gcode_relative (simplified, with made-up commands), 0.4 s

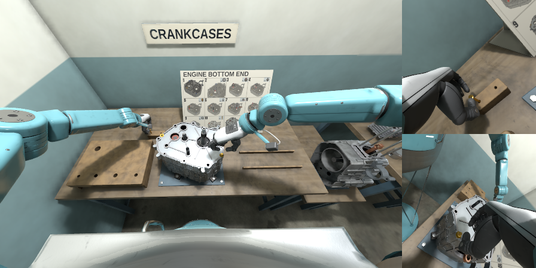R 380 -88 219, 0 0 -100, 9 100 0, 9, tips 18 30 106, 18 64 108, 6 43 74. L 615 280 69, 0 0 -100, -100 0 0, 9, tips 17 -30 106, 18 -64 108, 6 -44 74. Base. Camera 124 -2 653, 61 -1 -79, -2 -100 0

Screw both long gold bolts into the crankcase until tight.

T1 G91 G1 X0.0 Y0.0 Z0.0 A0.0 B0.0 C0.0 S9.3
T2 G91 G1 X0.1 Y0.0 Z-2.1 A0.0 B0.0 C0.0 S9.1
